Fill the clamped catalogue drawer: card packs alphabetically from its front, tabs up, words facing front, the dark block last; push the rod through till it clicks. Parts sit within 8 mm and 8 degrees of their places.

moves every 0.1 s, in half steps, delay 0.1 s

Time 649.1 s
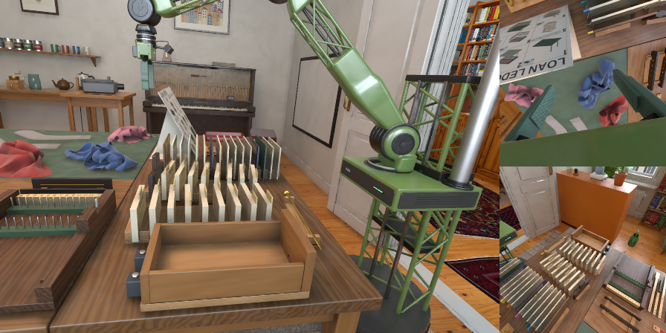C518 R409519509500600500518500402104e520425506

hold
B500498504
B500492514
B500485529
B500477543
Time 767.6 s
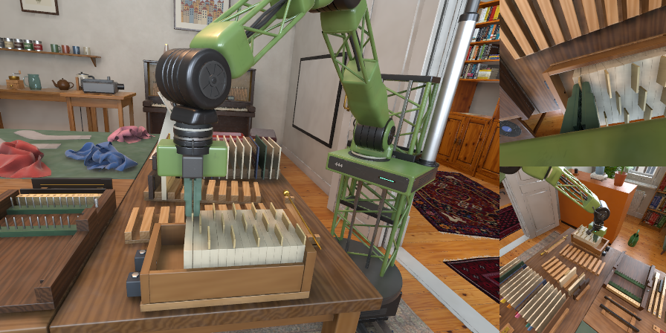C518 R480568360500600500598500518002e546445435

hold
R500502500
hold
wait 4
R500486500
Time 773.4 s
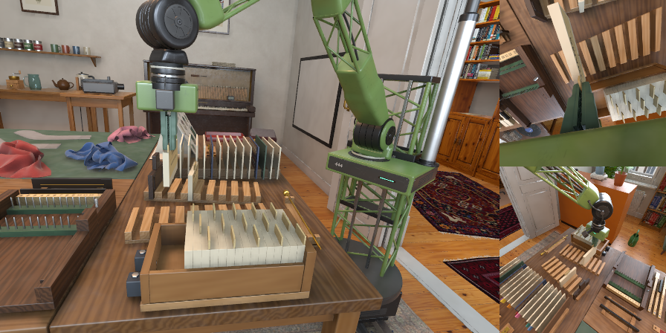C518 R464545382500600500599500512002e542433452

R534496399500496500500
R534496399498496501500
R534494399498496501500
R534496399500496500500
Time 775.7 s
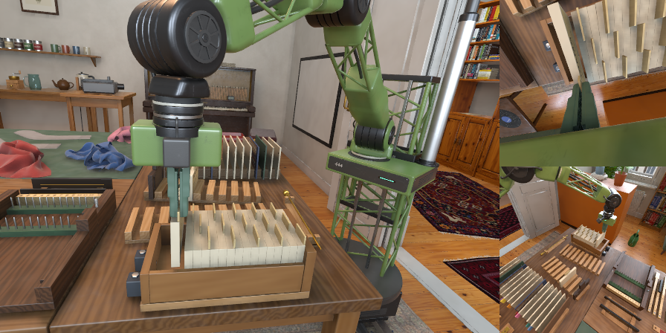C518 R479559339500600500598500518002e547456424

R506548501
R507534500
R508522502
R504512502
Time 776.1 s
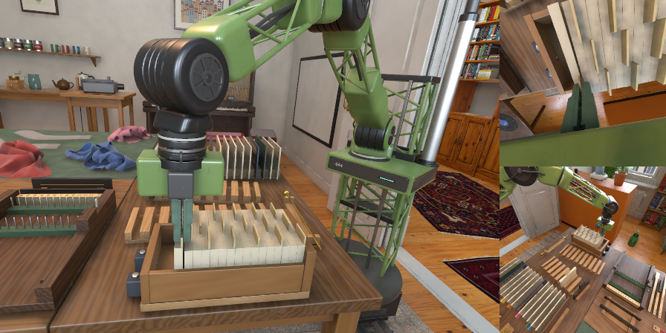C518 R480567339500600500598500518002e546458423

R501504502500500500510
R500502500
hold
hold
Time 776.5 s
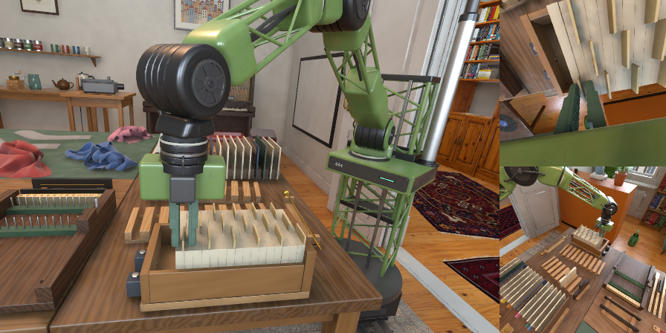C518 R480568339500600500598500518016e546459423

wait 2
R500486500
R500470507
R494466539500502500500
R488474576
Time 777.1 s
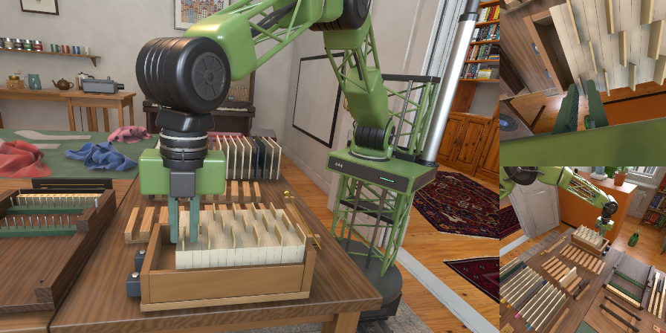C518 R480564340500600500598500518016e547454425

R484486601500504500500
R485494605500504500500
R484502608502504499500
R484504608
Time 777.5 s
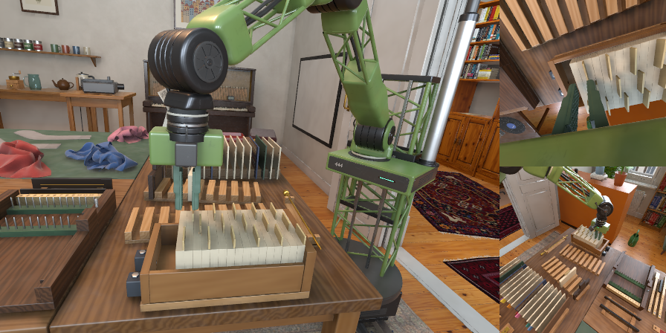C518 R477562362500600500599501515016e545442439

R483502609500504500500
R484504611500504500500
R485504610502504499500
R484504608502504499500
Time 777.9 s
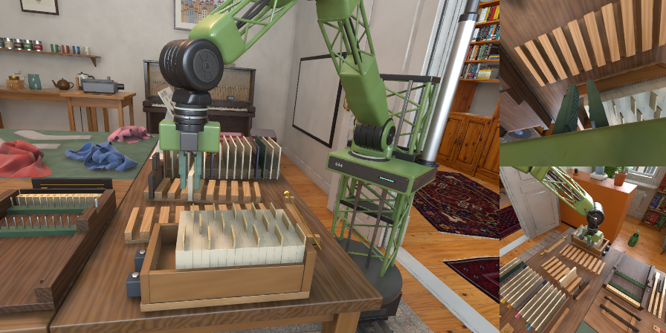C518 R474563386500600500599500512016e543432452

R483506609
R483506609500504500500
R484506608
R484506608502504499500
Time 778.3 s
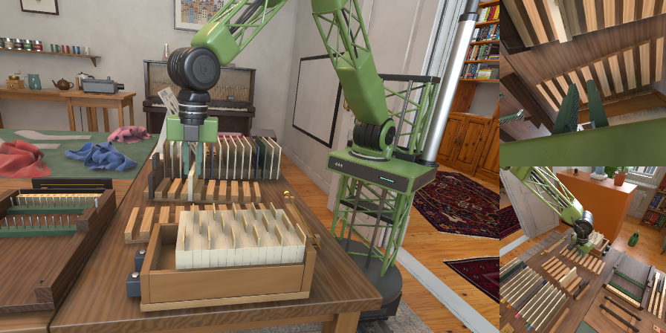C518 R470564409500600499600500510016e540426466

R483504606502504499500
R483506599500504500500
R489504575
R494502548
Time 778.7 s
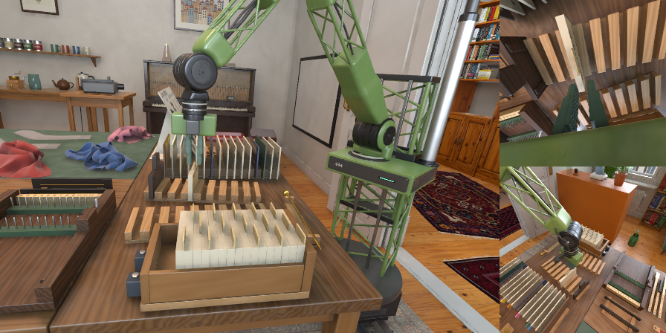C518 R467565429500600499600500507016e538423475

R496502524
hold
hold
hold
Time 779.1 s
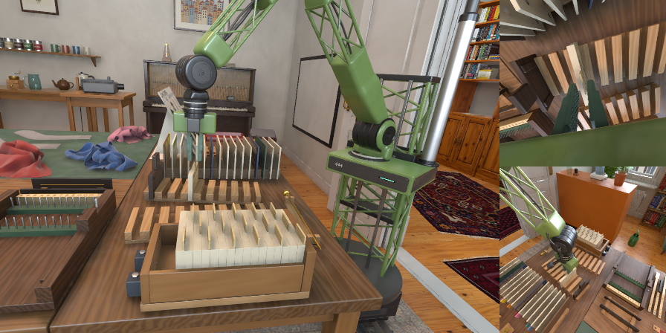C518 R466565436500600499600500507016e537421479

hold
R500514500
R500526500500502500500
R500530500
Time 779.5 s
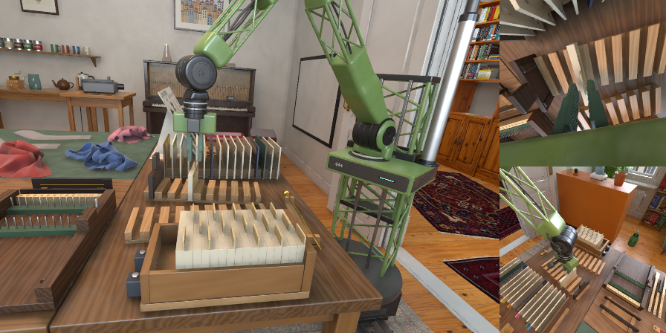C518 R466567436500600500600500507016e536423478

R501520502
R500510500
R500504500
hold
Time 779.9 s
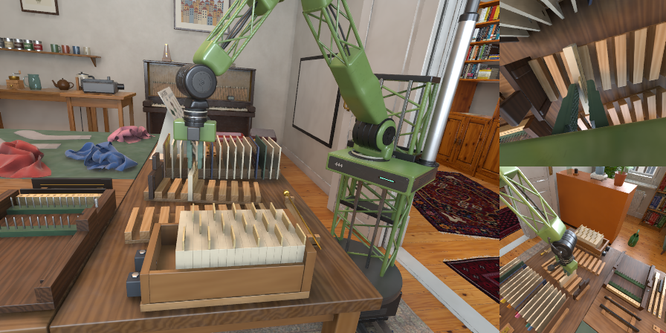C518 R466571436500600500600500506016e535424477

R500500500500500500484
hold
hold
hold
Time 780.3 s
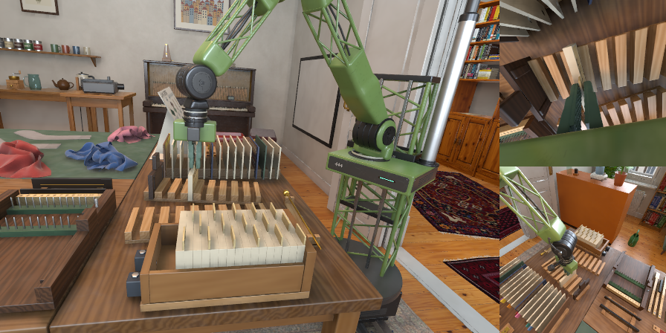C518 R466571436500600500600500506003e535424477

hold
hold
R500492500
R500478500
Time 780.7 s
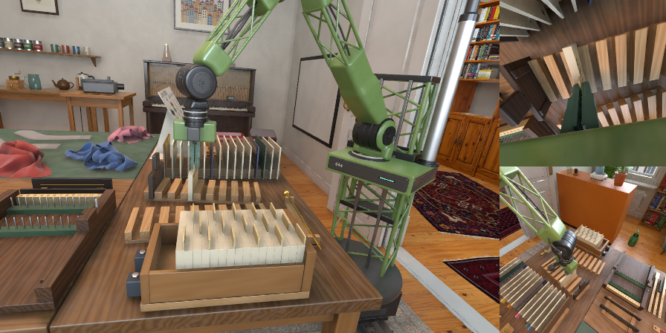C518 R466571436500600500600500506002e535424477

R500452500
R500426500
R502410487
R503412467
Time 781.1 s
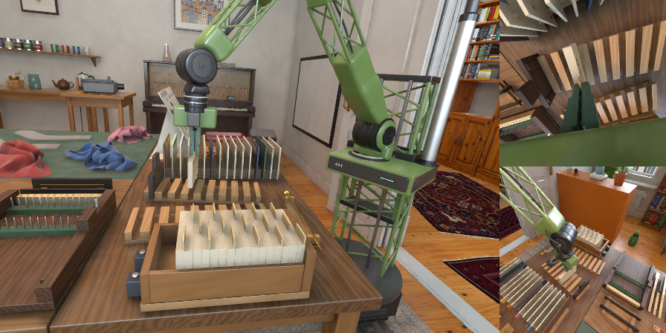C518 R466559436500600500600500506002e539419480

R506432440502498499500
R507460416502496499500
R508484399500494500500
R509494396
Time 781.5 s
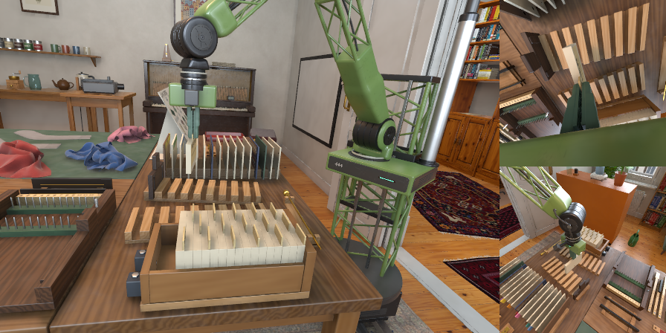C518 R468546418500600500600500509002e545418473

R509496396498496501500
R509496396500496500500
R509494396500496500500
R509496396498496501500
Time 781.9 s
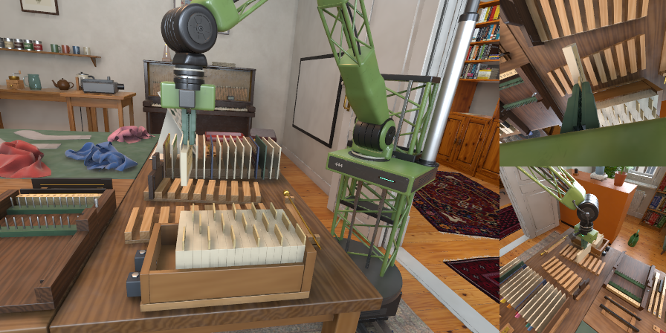C518 R470545396500600501599500512002e546425461

R509496396498496501500
R509496396500496500500
R509494396500496500500
R509494396498496501500
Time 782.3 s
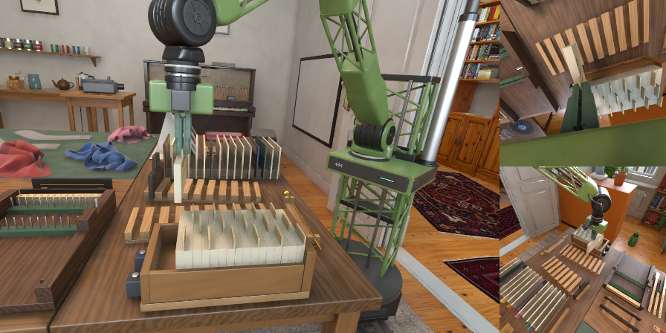C518 R471544373500600501599500515002e546434447

R510494398498496501500
R509496400500496500500
R506498419500496500500
R505498443
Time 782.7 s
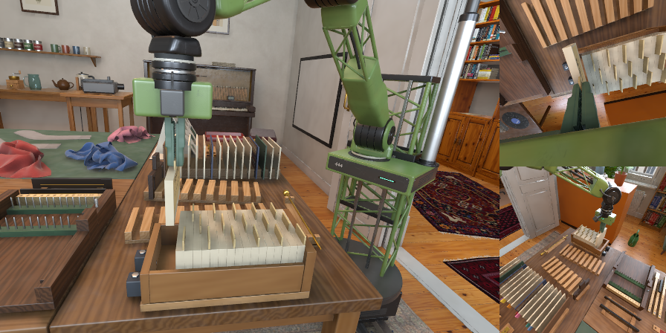C518 R473543354500600501599500517002e546442437

R503496470
hold
R499500498
hold
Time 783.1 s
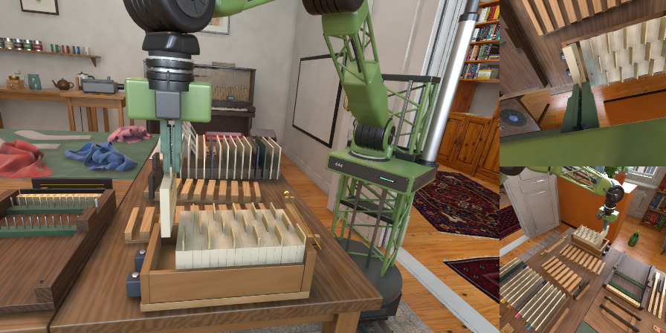C518 R474543348500600500598500518002e546447433

hold
hold
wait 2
R500514500
R501530502
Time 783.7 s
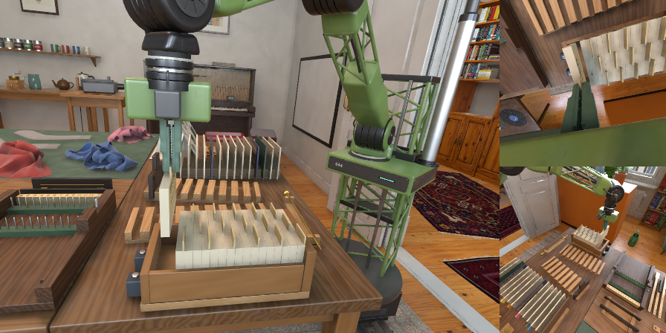C518 R474543348500600500598500518002e546447432

R500548500
R500558500
R502566499
R503564501
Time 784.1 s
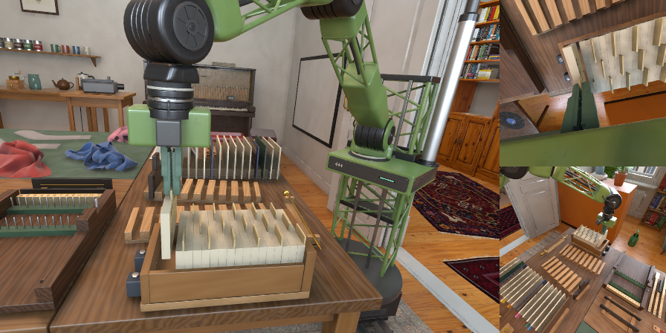C518 R474556349500600501598500518002e544451430

R503556501
R506548501
R507534500
R508522502
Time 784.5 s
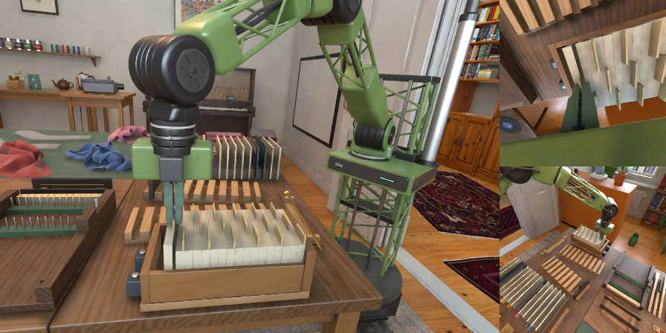C518 R475566349500600500598500518002e543455428

R506512501
R501506502500500500510
R500504500
hold
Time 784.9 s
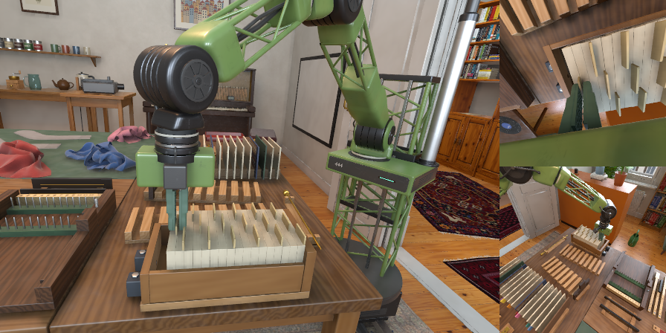C518 R475568349500600500598500518016e543455428

hold
hold
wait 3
R500488500
R497472507500500500510
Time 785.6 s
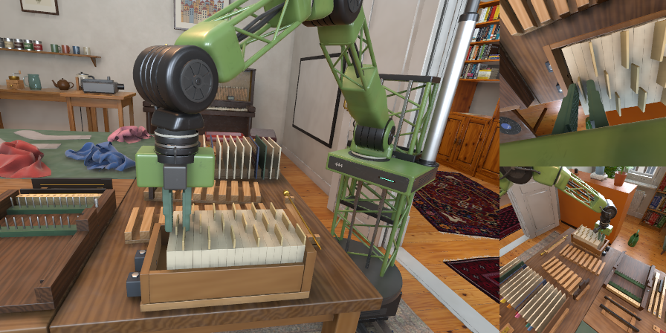C518 R476568349500600500598500518016e543454428

R485466533
R471472564500502500500
R463482586499504498500
R460490595500504500500
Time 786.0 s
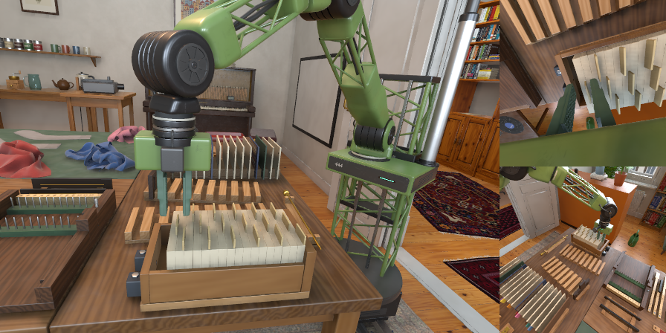C518 R471562358500600500599500517026e541447437

R458498596500504500500
R458498596500504500500
R456498597500504500500
R459496598502504499500
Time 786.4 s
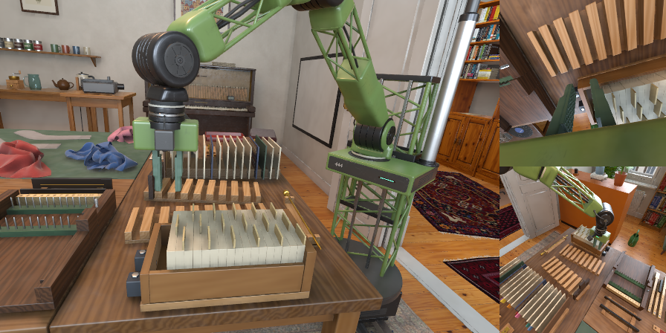C518 R462561379500600500599500514026e537441449

R458498596502504499500
R456498597500504500500
R457498599
R458496596501504502500
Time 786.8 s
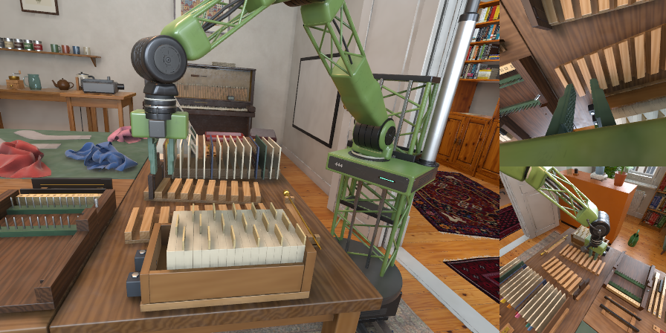C518 R454561398500600500599500511026e533437458

R458498596
R458496596500504500500
R460498595
R462498587502504499500
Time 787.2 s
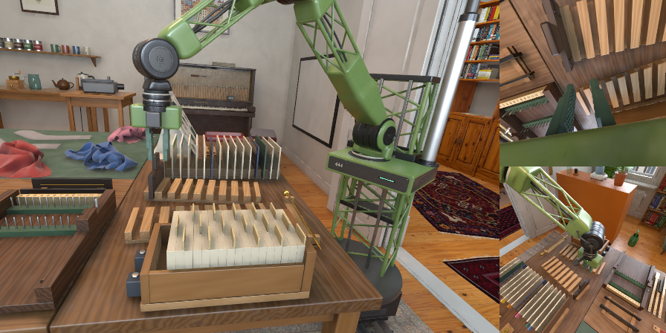C518 R445560419500600500600500509026e528434470

R471498564
R481500542
R493500519
R497500507
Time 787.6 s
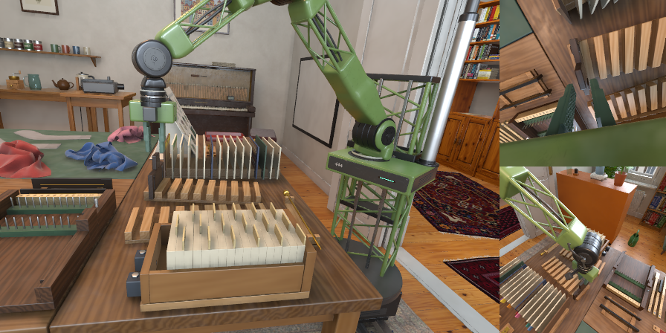C518 R439559434500600500600500507026e524433479

hold
hold
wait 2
R503518501500502500500
R504536502
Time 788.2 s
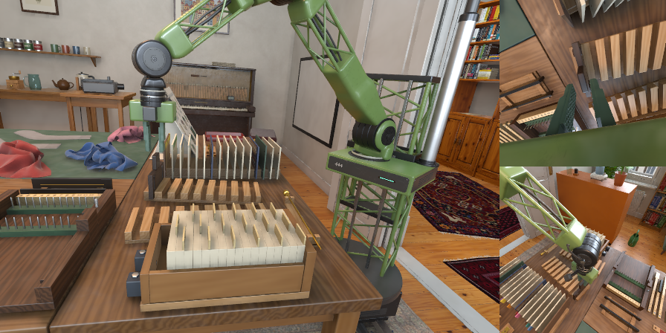C518 R439560434500600500600500507026e524433479

R501536502
R500522500
R500510500
hold
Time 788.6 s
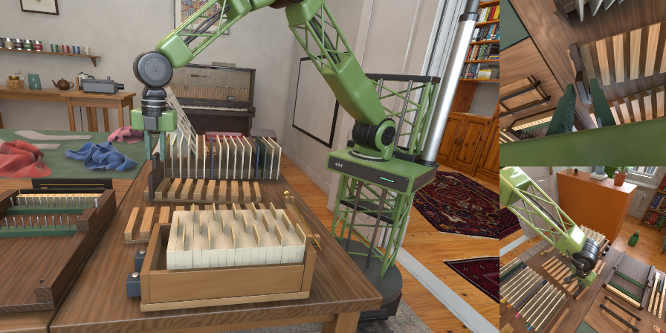C518 R439566434500600500600500506026e522435478

hold
R500500500500500500474
hold
hold
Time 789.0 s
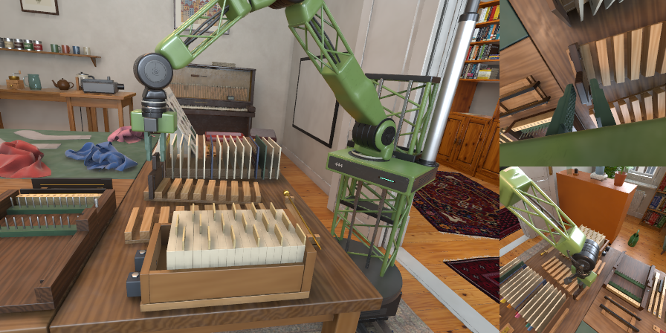C518 R439567434500600500600500506025e522436478

hold
hold
hold
R500496500
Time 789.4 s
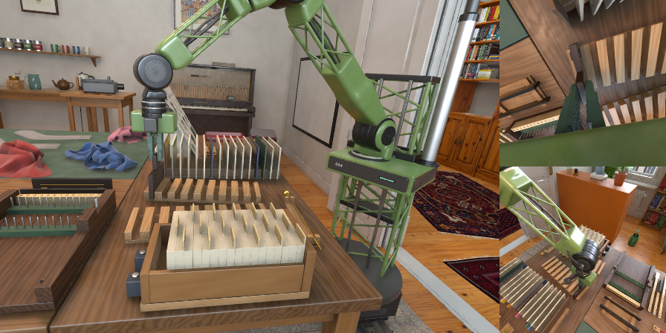C518 R439567434500600500600500506011e522436478

R500484500
R500464500
R500434500
R501412494
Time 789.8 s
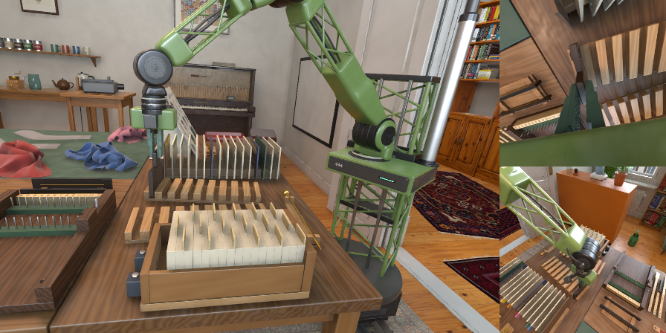C518 R439561434500600500600500506011e524432479

R510408475
R518420449500498500500
R527448425500496500500
R532476407500496500500
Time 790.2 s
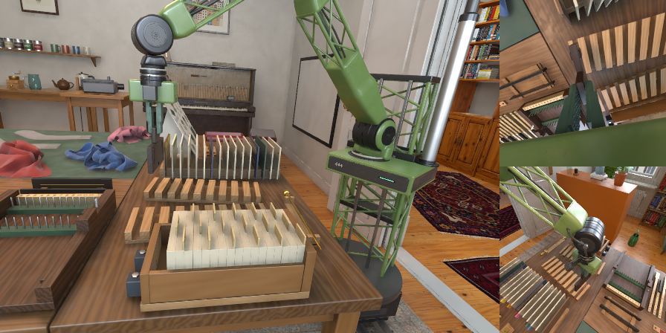C518 R442543427500600500600500507011e531427476

R536492398500496500500
R535494396498496501500
R536496398500496500500
R536496398500496500500
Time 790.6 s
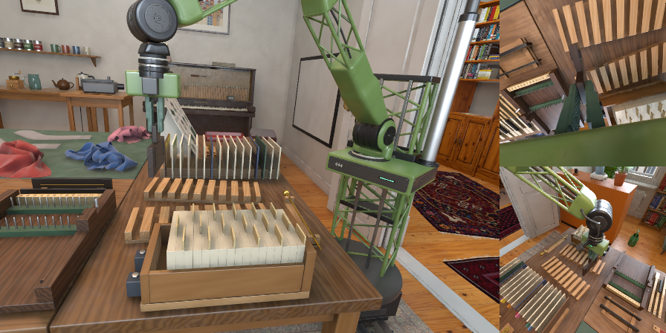C518 R449541405500600500600500510011e536430464

R536496398500496500500
R535494401498496501500
R536496398497496499500
R536496398499496498500
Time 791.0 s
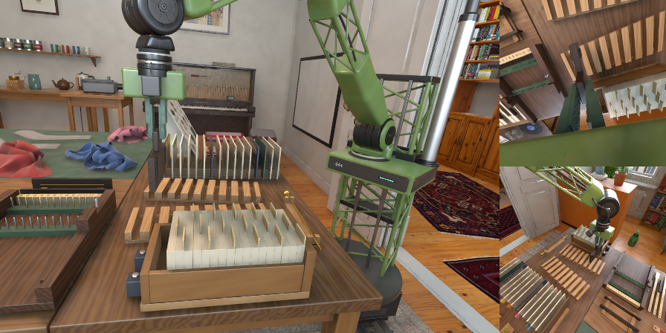C518 R457540383500600500599500513011e539436452

R536494398500496500500
R536496398500496500500
R535494401500496500500
R532496410498496501500
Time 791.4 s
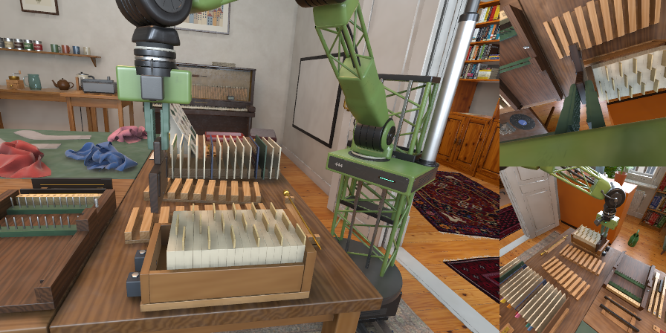C518 R464539364500600501599500515011e542442442

R524496432498496501500
R516498457
R506498480
hold
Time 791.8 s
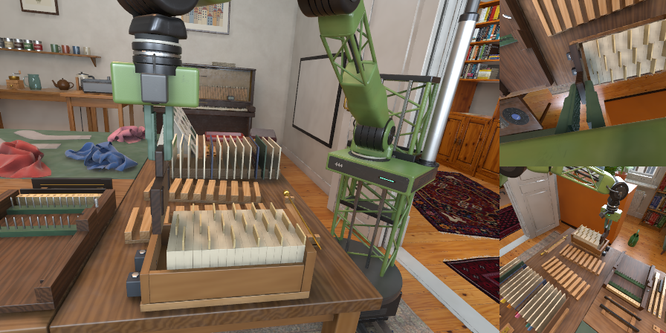C518 R470538348500600500598500518011e544449432

R500500500
hold
hold
hold
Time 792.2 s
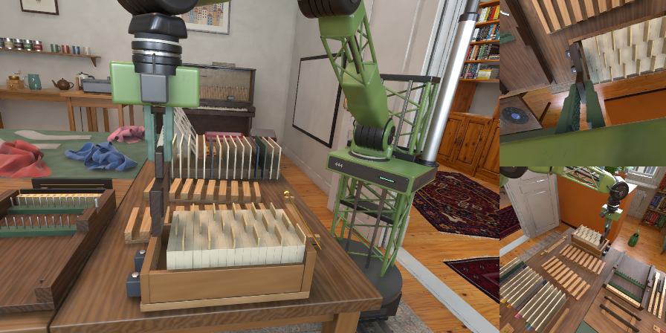C518 R470538348500600500598500518011e544449432

R500512500
R500528500
R500546500
R501558502
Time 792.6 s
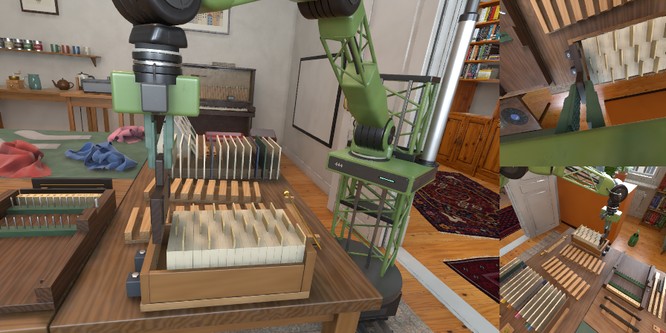C518 R470544348500600500598500518011e543451432

R500564500
R500564500
R500556500
R500548500
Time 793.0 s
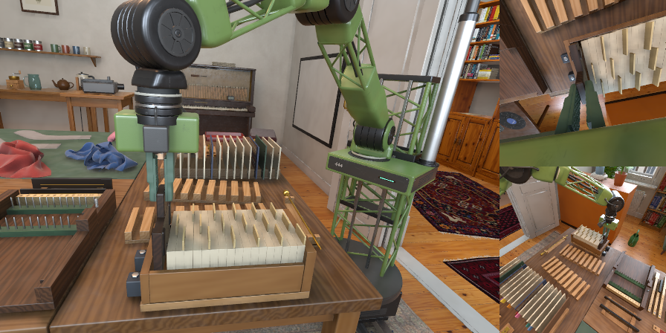C518 R470557348500600500598500518011e542455430

R500534500
R500524500
R501512502
R500506500500500500515
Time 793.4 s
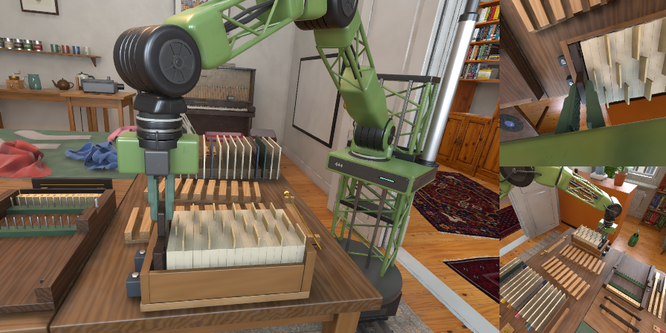C518 R470563348500600500598500518011e541457429

R500500500
hold
hold
hold
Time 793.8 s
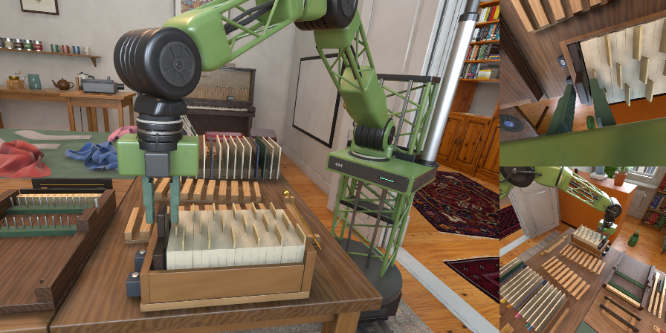C518 R470563348500600500598500518026e541457429

hold
R500484500
R504466502500500500490
R519452523
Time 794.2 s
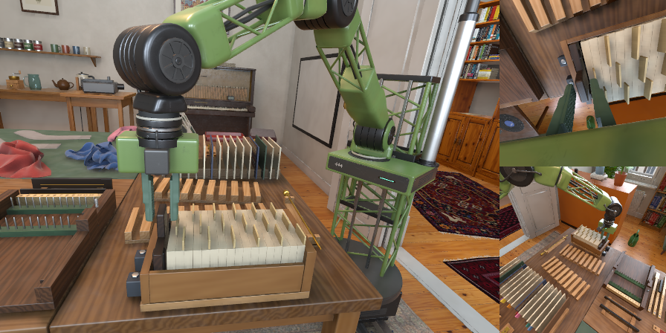C518 R470560348500600500598500518026e541455429

R538452547
R555466567500502500500
R567488579
R573504584
